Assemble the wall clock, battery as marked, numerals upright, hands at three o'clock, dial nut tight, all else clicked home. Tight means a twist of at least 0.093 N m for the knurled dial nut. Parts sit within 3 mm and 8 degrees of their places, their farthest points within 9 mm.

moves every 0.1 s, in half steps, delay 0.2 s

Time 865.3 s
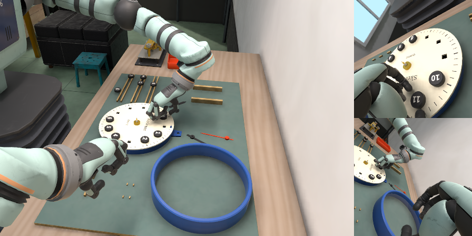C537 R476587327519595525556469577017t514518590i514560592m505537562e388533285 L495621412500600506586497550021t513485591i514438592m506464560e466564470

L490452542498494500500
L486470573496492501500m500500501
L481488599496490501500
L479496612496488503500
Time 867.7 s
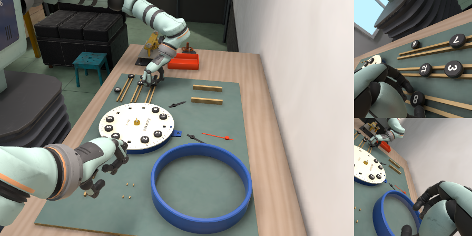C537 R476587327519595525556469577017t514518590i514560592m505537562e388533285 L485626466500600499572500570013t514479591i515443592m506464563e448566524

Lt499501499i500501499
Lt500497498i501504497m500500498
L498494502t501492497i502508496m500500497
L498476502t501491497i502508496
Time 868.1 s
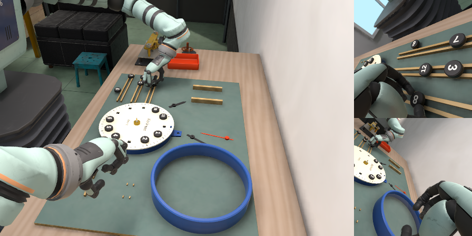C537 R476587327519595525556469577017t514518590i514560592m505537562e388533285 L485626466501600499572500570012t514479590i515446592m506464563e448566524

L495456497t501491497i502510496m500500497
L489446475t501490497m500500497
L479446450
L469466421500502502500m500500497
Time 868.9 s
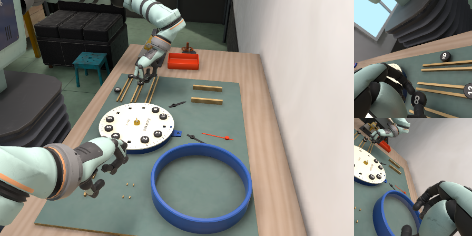C537 R476587327519595525556469577017t514518590i514560592m505537562e388533285 L478614446500600500573500569010t514477591i516447591m506464556e454563516

L463504408498502500500
L476520443m500499498
L491530479
L498522498
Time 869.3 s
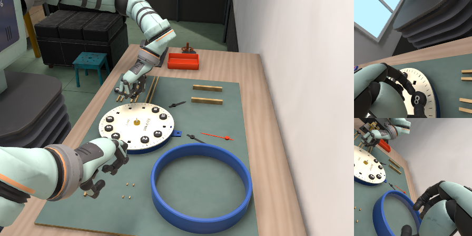C537 R476587327519595525556469577017t514518590i514560592m505537562e388533285 L470616425499600500574501567010t515477591i516447591m506464554e460567504

hold
hold
hold
hold
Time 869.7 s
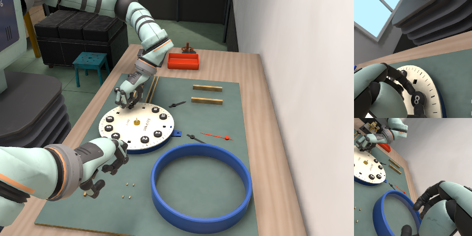C537 R476587327519595525556469577017t514518590i514560592m505537562e388533285 L469620424499600499574501567010t515477591i516447591m506463553e459569503

hold
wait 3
L494498501512496486500
L494498499523492475500
L496496499515492480500
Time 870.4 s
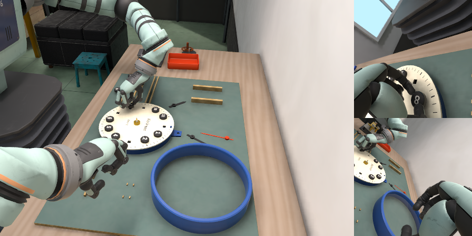C537 R476587327519595525556469577017t514518590i514560592m505537562e388533285 L469620424501600501574499567010t515477591i516447591m506463553e460568503

hold
L498498502t502490494i501509496
hold
L498502502
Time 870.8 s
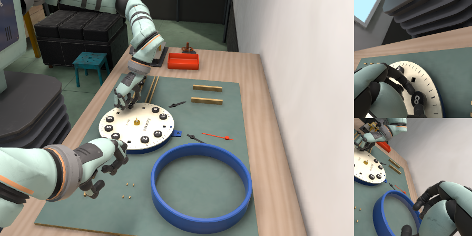C537 R476587327519595525556469577017t514518590i514560592m505537562e388533285 L469620423512599510570484570010t515477591i516447591m506463553e461566502

L498504502
L498504502500502500500
L496504503
L496504503
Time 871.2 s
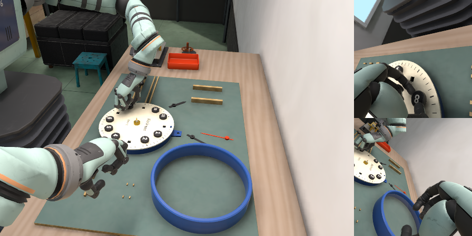C537 R476587327519595525556469577017t514518590i514560592m505537562e388533285 L469621424512599510570484570010t516477591i516446592m506463553e461566502

hold
hold
L496504503500504500500t502485492i502515492m500500501
L496510503500512500500t502480489i503520488
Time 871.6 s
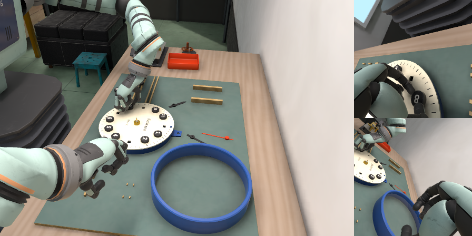C537 R476587327519595525556469577017t514518590i514560592m505537562e388533285 L469621424512599510571484569010t516477591i516446592m506463553e461566502

L499514504500514500500t502479488i503520487
L499516504
L499516504t501479489i504521487m500500499
hold
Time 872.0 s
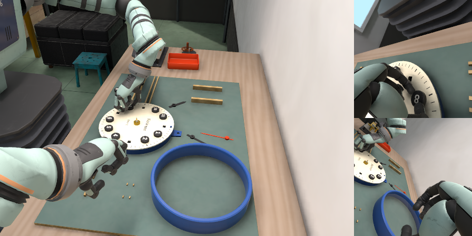C537 R476587327519595525556469577017t514518590i514560592m505537562e388533285 L469622423513599509575485564010t516477591i515446591m506463553e461567501

L499518504
L501520504
hold
hold
hold
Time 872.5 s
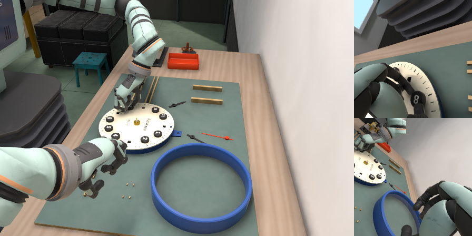C537 R476587327519595525556469577017t514518590i514560592m505537562e388533285 L469622424513599509575484564010t515477590i515447591m506463553e461567501

L501508504t500489495i502511495
L501500504t500500501i500501500
L501498504t500501500i500499500
L499496504500500500500t500502500i500498500
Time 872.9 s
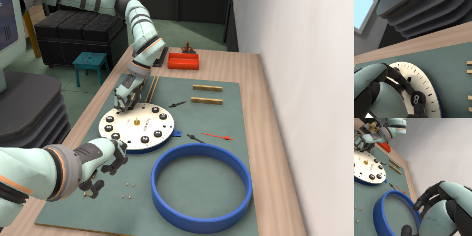C537 R476587327519595525556469577017t514518590i514560592m505537562e388533285 L469622424513599509576484564010t515477591i515446591m506463553e461567501

Lt500504501i500498500
L498494502t500504500i500497500
Lt499506500i499493500m500501504
L498496500t499504499i499493500m500501506
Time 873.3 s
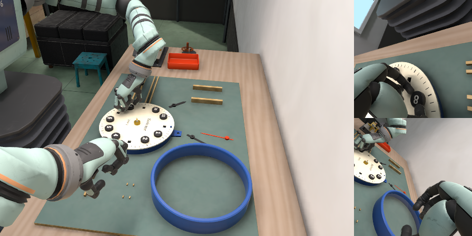C537 R476587327519595525556469577017t514518590i514560592m505537562e388533285 L470621424513599509576484564015t515480591i515444591m506463553e461566501

L498496502m500501507
L498492502m500500505
L498478502t499500500m500500504
L499462506
